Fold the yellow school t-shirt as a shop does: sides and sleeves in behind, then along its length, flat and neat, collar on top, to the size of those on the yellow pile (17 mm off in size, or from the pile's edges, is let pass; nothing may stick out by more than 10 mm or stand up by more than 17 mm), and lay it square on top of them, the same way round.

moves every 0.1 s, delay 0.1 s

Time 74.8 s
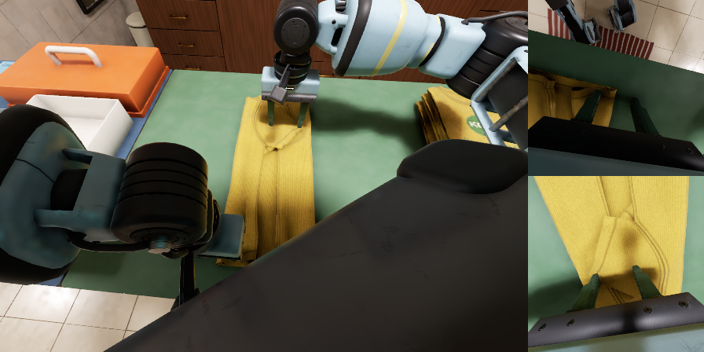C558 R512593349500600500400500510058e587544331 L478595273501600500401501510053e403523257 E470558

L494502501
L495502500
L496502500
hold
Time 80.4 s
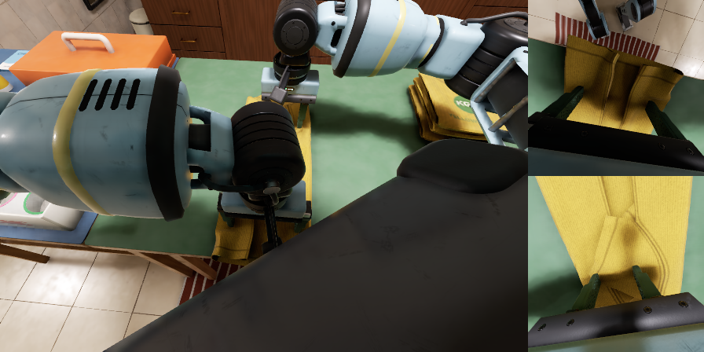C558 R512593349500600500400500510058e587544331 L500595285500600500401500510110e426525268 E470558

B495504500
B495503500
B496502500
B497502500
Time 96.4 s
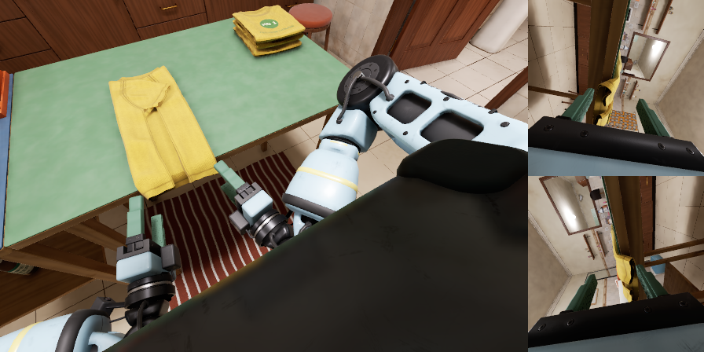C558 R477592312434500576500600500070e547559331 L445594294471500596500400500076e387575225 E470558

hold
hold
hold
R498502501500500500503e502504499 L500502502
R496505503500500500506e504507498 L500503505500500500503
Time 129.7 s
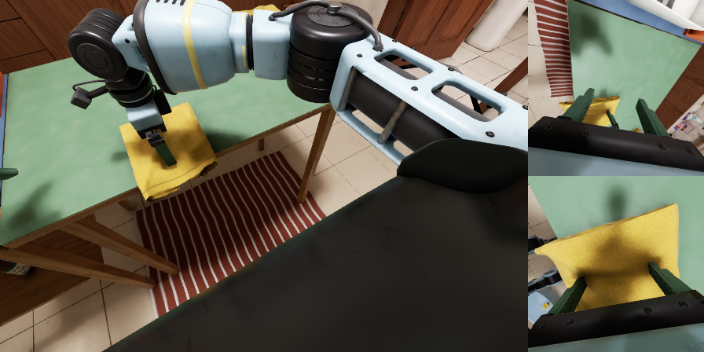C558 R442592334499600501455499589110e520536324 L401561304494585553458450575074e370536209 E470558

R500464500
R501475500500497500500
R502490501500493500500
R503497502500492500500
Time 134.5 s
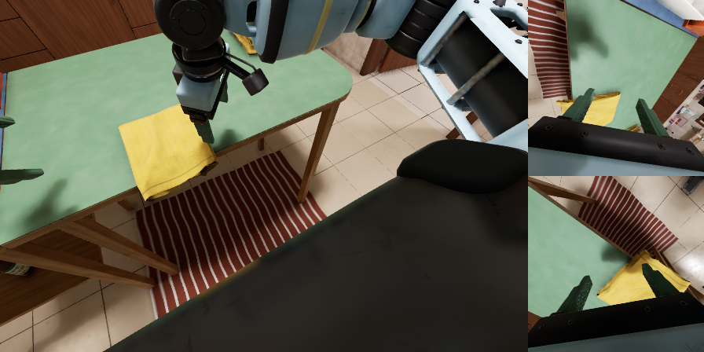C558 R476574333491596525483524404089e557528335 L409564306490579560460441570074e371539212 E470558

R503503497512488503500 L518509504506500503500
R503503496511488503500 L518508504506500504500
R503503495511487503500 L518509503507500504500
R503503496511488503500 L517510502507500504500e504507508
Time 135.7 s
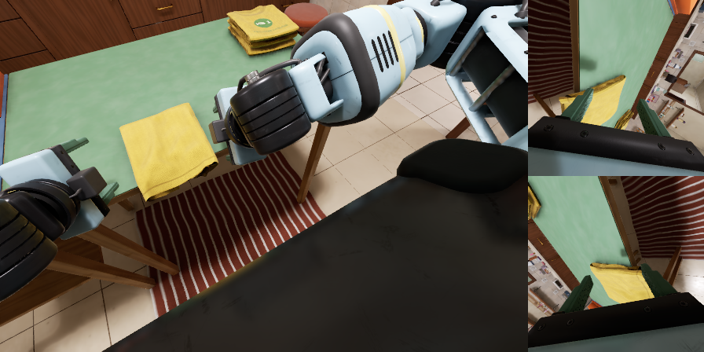C558 R479579328457570557524570433086e570533335 L428577306477552582474415546077e376554219 E470558

R502504495512496506500e501509500 L507511492508500505503
R501505494513497506500e496509501 L506510492508500505500
R500505494512498506500 L506510491508500505503
R499506493512498506500 L506510491508500504500
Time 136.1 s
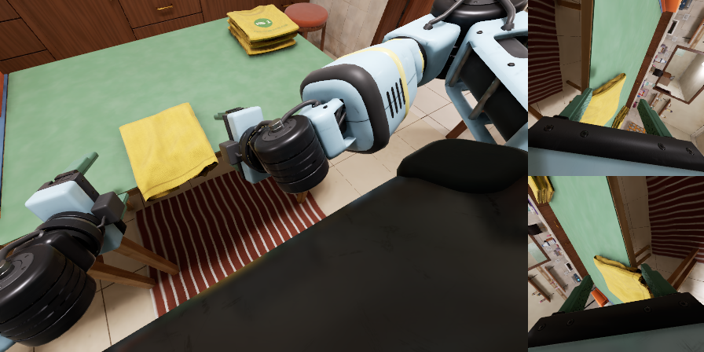C558 R480581325448554566522583449086e569538335 L431582302474539588481408534081e377562217 E470558

R498507493512498505500 L506510491508500504500
R498507493511498505500 L506510491508500505500
R498507493511498505500 L506510492508500505500
R498507493510498505500 L506509493507500504503e505511499
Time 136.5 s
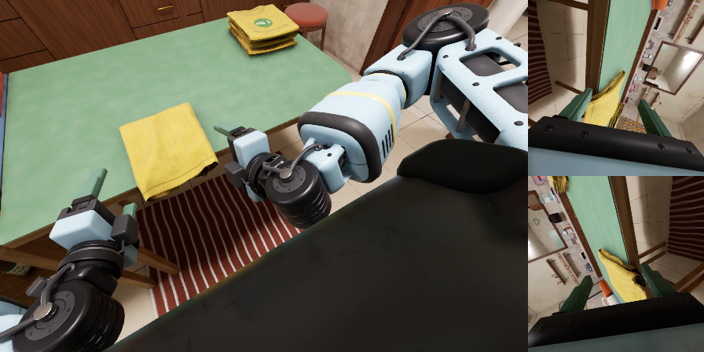C558 R479584322442538572516592464086e564546335 L434586298472525592487403523081e379569215 E470558

R497507493510498505500 L506509494506500504500
R498507492510498505500 L506509495506500504500
R498507492509498505500 L506509495506500504500
R497507493509498505500e497523495 L508507497506500503500
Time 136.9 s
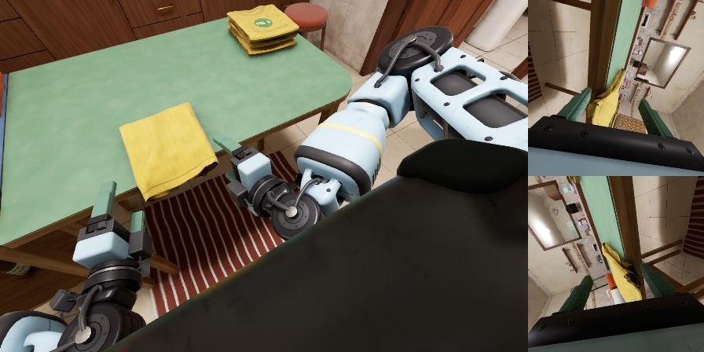C558 R478587319438522575509597479086e559552334 L436590296470514594493401513084e382574215 E470558

R497506493509498504500e501527493 L509507499506500503500
R498506495508499504500e501523493 L510507500505500503500
R498506495507499504500e499518494 L511506500505500503500
R498506494507499503500e499516495 L510505500504500502500
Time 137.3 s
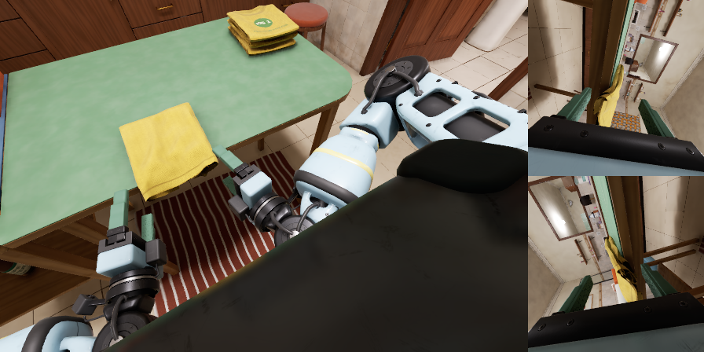C558 R477590316435508576503600492086e559563331 L440593295470505595498400504084e386579217 E470558

R498506494507499503500e499515495 L508505500503500502500
R499503496504499502500e500509497 L505503501
hold
R500500500 L500500500
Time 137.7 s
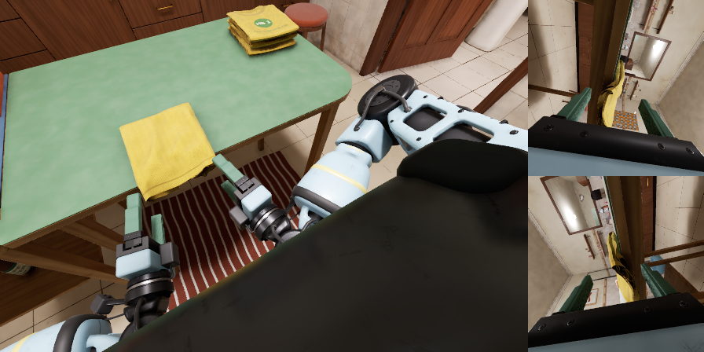C558 R476592314434500575500600500086e559567329 L443594295470500595500400500084e388581218 E470558

hold
hold
hold
R497502502 L500501503
R495505503e503506497 L500502506
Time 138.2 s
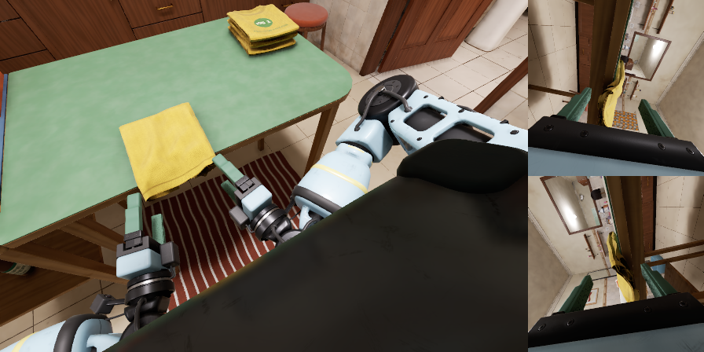C558 R476592315434500575500600500086e559567329 L443594296470501595500400501084e388581218 E470558

R493506504e505509496 L500502509
R492505506e503507497 L499502510
R492504508 L498501510
R491501509 L497500511
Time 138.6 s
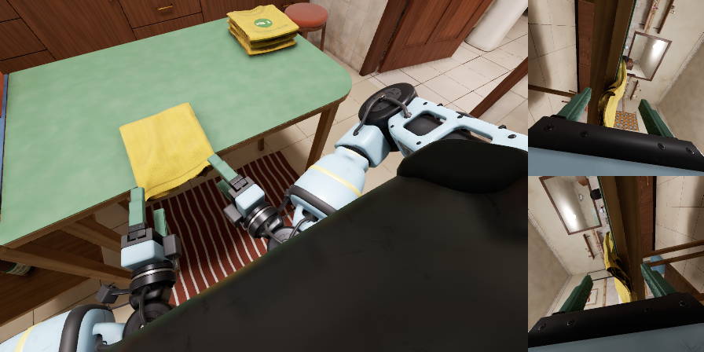C558 R472595317434500575500600500086e560570328 L443596300470500595500400500084e389581220 E470558

R491500510 L497500512
R491500510 L497500512
R491500510 L497500511
R492500510 L497500510
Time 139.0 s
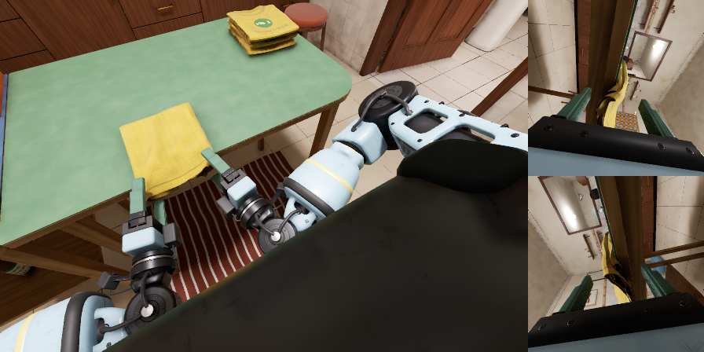C558 R468595322434500575500600500086e559569329 L442596305470501595500400501084e389580222 E470558

R494500509 L497500508e499496505
R495500507e498495502 L497500506
R498500504 L498500504
R499500501
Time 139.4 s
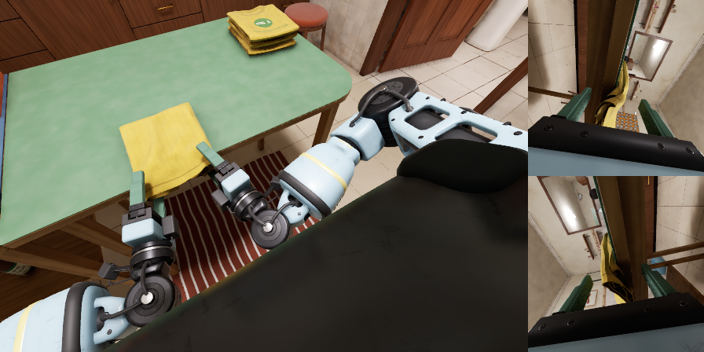C558 R466595325434500575500600500086e559567329 L440596308470500595500400500084e389579223 E470558

hold
R500500500500500500495 L500500500501500500495
hold
R500500500500500500495 L500500499500500500495
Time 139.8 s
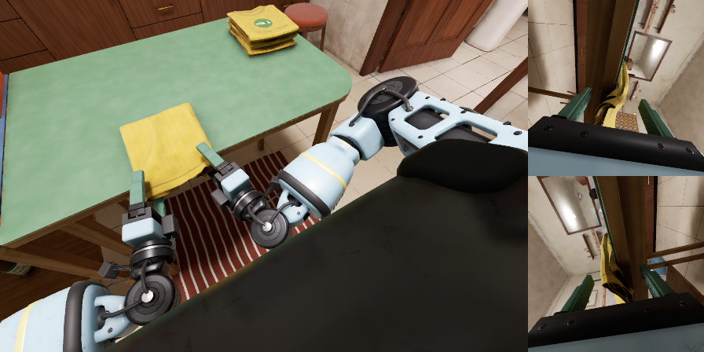C558 R466595325434500575500600500081e559567329 L440596308470500595500400500079e389579223 E470558

L501500499500500500495
R500500500500500500495 L500500500
L500500501500500500496
hold
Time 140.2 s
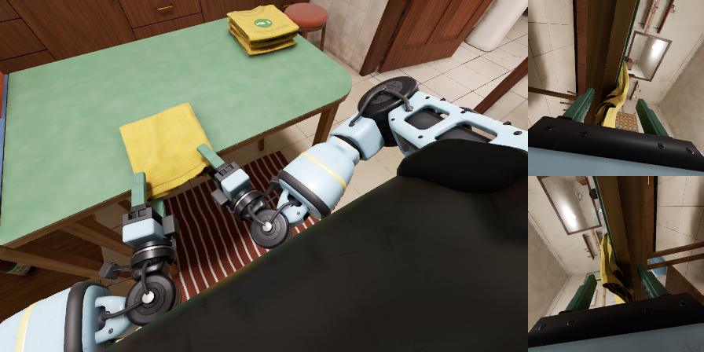C558 R466595325434500575500600500072e559567329 L440596308470500595500400500070e389579223 E470558

L500500500
R500500500500500500495 L500500500500500500495
hold
R500500500500500500495 L500500500500500500495
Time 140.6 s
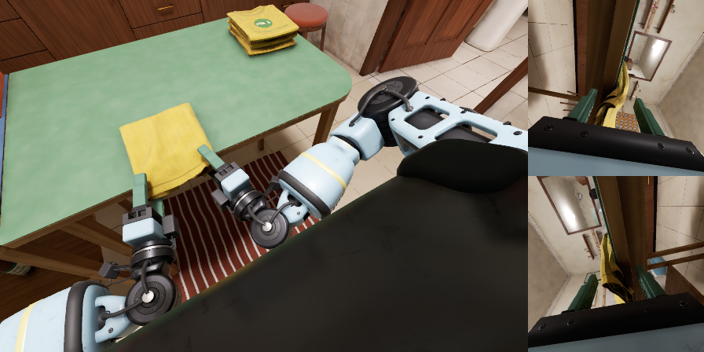C558 R466595325434500575500600500067e559567329 L440596308470500595500400500065e389579223 E470558

hold
R500500500500500500495 L500500500500500500495
hold
R500500500500500500495 L500500500500500500495
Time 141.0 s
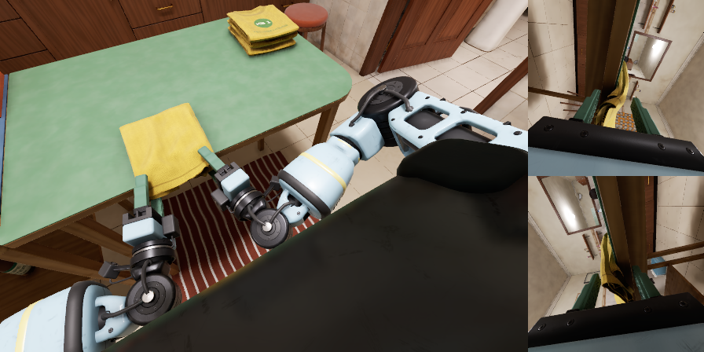C558 R466595325434500575500600500057e559567329 L440596308470500595500400500055e389579223 E470558

hold
R500500500500500500495 L500500500500500500495
hold
R500500500500500500495 L500500500500500500495
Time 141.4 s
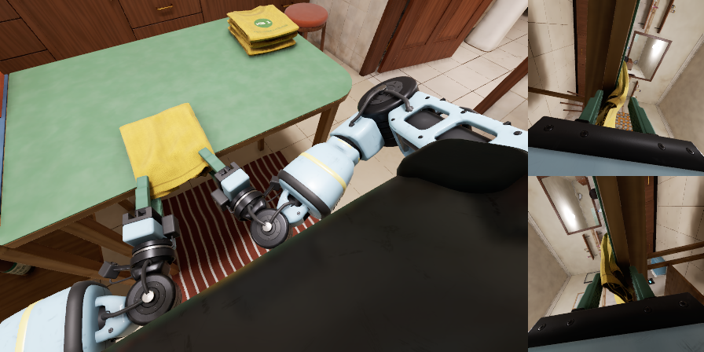C558 R466595325434500575500600500047e559567329 L440596308470500595500400500045e389579223 E470558

hold
R500500500500500500495 L500500500500500500495
hold
R500500500500500500495 L500500500500500500495
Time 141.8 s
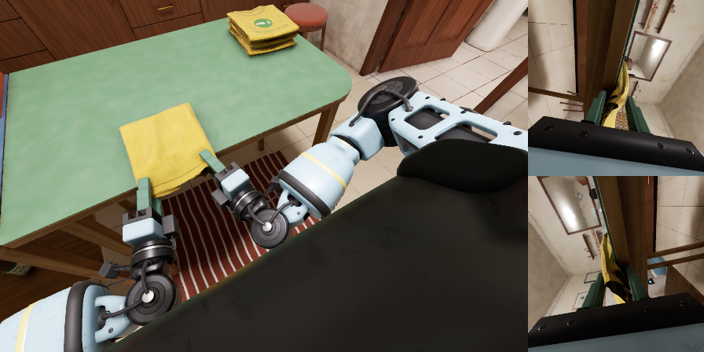C558 R466595325434500575500600500037e559567329 L440596308470500595500400500035e389579223 E470558

hold
R500500500500500500495 L500500500500500500496
hold
hold
